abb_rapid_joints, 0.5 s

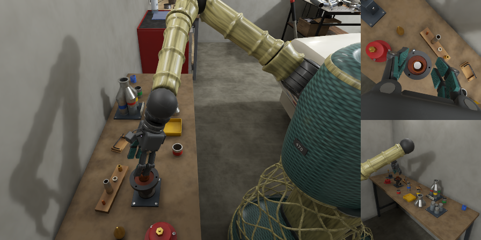R joints 126 36 54 118 -94 -55 -112, 728 -82 184, 40 9 -91, 21 -98 0, 66. Torso joints 588. Camera 688 374 735, -17 -75 -64, -98 22 0
MoveAbsJ [126.0,35.7,53.6,117.7,-93.9,-54.8,-111.7], vmax, fine, tool0;
g_MoveTo 66.4;
Set_torso [588.3];

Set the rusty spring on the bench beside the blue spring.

MoveAbsJ [123.6,35.4,52.7,118.2,-98.2,-53.7,-108.9], vmax, fine, tool0;
g_MoveTo 54.4;
